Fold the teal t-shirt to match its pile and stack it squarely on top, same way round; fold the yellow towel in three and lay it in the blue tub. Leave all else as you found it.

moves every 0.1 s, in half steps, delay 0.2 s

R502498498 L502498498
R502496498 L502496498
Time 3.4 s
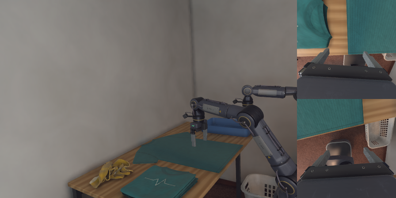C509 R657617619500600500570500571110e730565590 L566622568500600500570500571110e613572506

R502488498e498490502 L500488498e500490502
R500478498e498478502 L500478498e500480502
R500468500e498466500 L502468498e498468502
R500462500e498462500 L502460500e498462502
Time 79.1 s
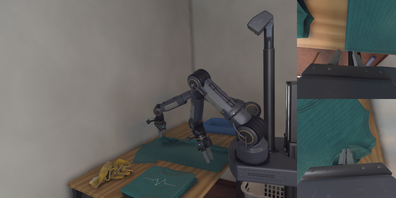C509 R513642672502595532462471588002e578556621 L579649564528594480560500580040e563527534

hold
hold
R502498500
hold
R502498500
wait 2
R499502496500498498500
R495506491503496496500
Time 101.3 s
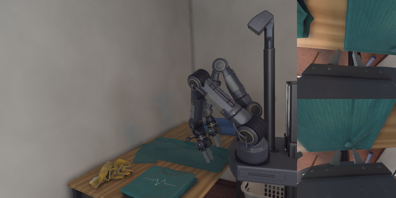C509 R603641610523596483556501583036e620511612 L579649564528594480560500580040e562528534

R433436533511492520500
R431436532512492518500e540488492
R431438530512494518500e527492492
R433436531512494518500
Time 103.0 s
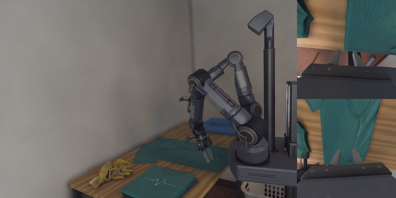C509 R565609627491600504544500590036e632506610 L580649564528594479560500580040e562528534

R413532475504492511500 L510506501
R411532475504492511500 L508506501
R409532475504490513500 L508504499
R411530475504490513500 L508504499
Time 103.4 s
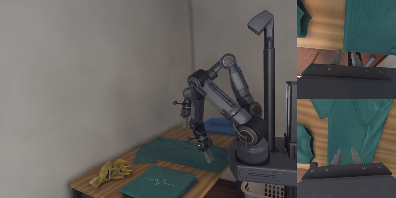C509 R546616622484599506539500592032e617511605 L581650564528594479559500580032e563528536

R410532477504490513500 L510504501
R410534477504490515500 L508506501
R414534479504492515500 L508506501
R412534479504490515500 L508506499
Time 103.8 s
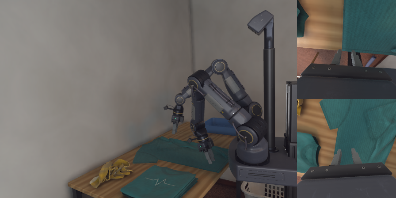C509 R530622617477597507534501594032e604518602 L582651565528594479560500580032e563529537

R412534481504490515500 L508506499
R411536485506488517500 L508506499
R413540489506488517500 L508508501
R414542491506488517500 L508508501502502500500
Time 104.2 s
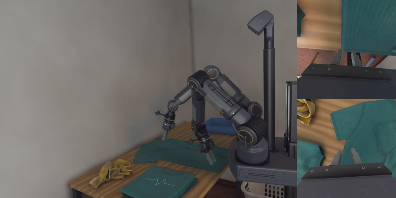C509 R512630613467594508527501596032e592528600 L584653565528594479559500580032e563530538

R416546494504490515500 L508508499
R416546496504490513500 L506506499
R417548498502492512500 L506508499
R417550500502492512500 L506508501
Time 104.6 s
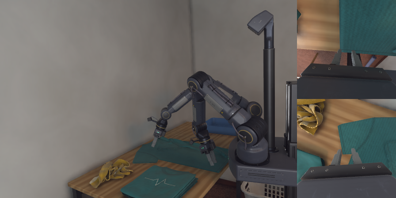C509 R494639612457590508519500598032e581542600 L585655565528594480560499580032e563531540

R423552503502492512500 L506508499
R426552507502492514500 L506508499
R444546512502492512500 L504506499
R461534515503494510500 L502504500
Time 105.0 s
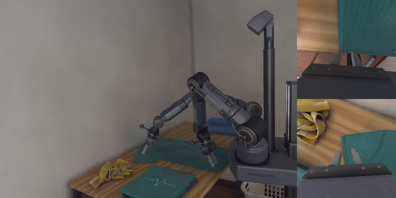C509 R477650612450586507513500599032e572560602 L586656565527594480560499580032e563532541

R482516510 L502502500
hold
R502498500500500502500
hold
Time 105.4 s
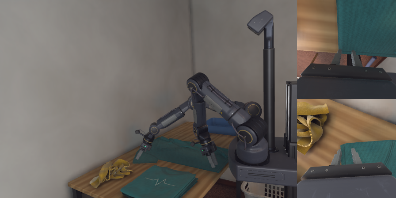C509 R470657614445583506510500599032e570568604 L586657565528594480560499580032e563532542

R502498500
hold
hold
R502496498
hold
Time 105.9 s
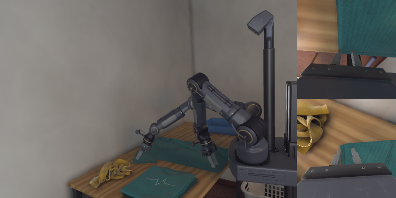C509 R470657614444583506510500599032e570568605 L586657565528594480560499580032e563532542

hold
hold
R498506500 L503506496
R494516501 L503514494498498502500
R493522503 L503518492
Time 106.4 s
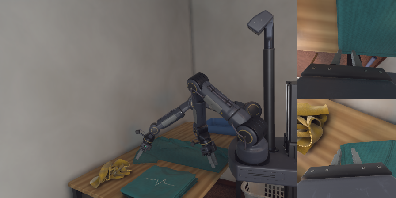C509 R469657614444583506510500599032e570568604 L586658565527594480560499580032e563533542

R493518503 L505516495
R496510499 L505510495
hold
hold
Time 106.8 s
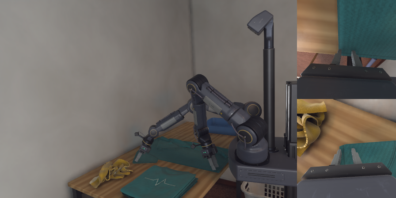C509 R468661614444583506510500599032e569574605 L587661564527594479559501580032e562535545

hold
R502500500
L502502498
R500502500 L502504498
R498502500 L502504498
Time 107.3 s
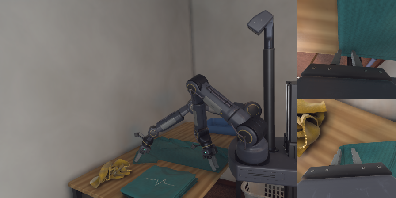C509 R468661614444583506510500599032e569574605 L587661564527594479559501580032e562535545

R498504500 L502504498
R500502500 L504504499
R500502500 L504504499
R498502500 L505504497
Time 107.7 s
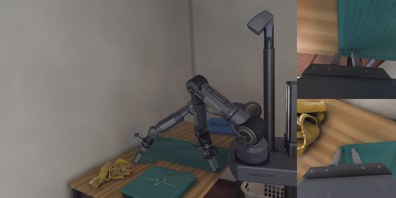C509 R467662614444583506510500599032e569576605 L587662563527594479559501580032e562535545

hold
L502504498
hold
hold
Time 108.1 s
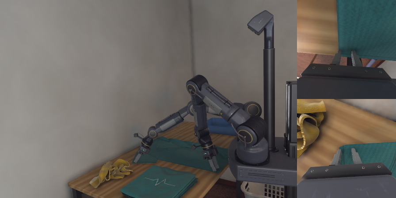C509 R466662614444583506510500599032e569577605 L587662563527594480559500580032e562535545

hold
R502504500500500498496 L502504498500500500496
R502504502 L504504501
R504504503500500500492 L506504503500500500492
R503504505
R503504505500500500496 L506504503500500500496
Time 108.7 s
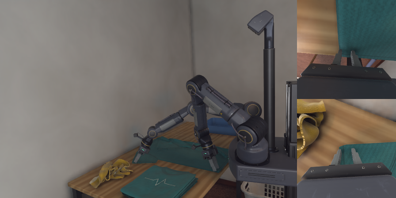C509 R466662615444583506510500599025e569577605 L587662564527594480559500580024e562535545

R503506505 L506502503
R503506505500500498496 L506502503500500500496
R503506507 L505504505
R505506507500500498496 L505504505500500500496
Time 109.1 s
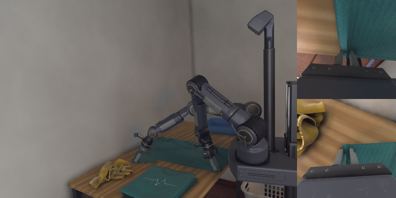C509 R466662616444583505510500599017e569578606 L588662564527594480559500580016e562535546

L505504505
R505506507500500500494 L505504505500500500494
R505506507500500500494 L507504505500500500494
R505508507 L507504505
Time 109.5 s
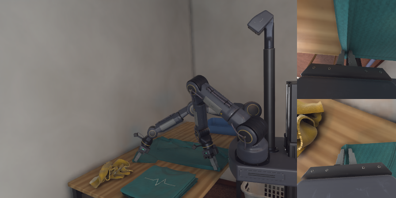C509 R466662617444582505510501599005e569578606 L589662565527594480559500581004e563536547

R503508505
R503506505
L504502501
hold
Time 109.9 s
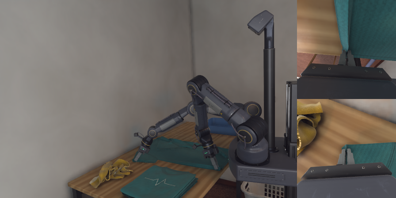C509 R466662618444582505510501599005e569578607 L589662566527594480559500581004e563536547

hold
L502504498
R504508501
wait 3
R506496501500502498500 L502500500
R506482501499504496500 L504496501498500500500
R508462503497508495500 L504490501
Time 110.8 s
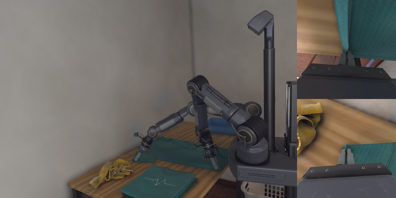C509 R466662618444582505510501599005e569578607 L589662566527594480559500580004e563536547

R507444505494510497500 L506482501498502502500
R511440508492510497500 L506480501498502502500
R514442512493510495500 L508482503
R514442514492512497500 L506482503496500499500
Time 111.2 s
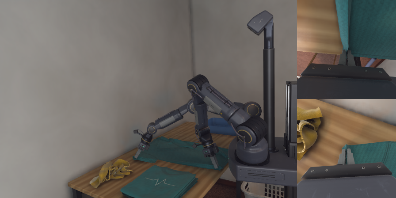C509 R467654619446584506516503599005e570570607 L590660566527594478560501580004e565534547

R516444516492512497500 L507480505
R519448521492510497500 L509482507
R523452524492510497500 L509484509498500502500
R524454528492510499500 L509484509
